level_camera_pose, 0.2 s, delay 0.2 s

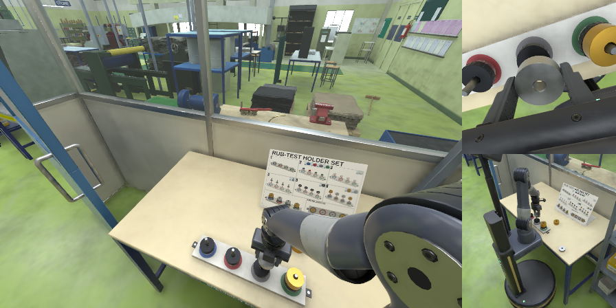R 122 623 244, 0 100 -1, 93 -1 -37, 55. Base. Camera 753, 0 61 80, 100 0 0
R530656311500600499593499463055 B500500500

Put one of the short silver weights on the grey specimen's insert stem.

R528657312500600500593500463046
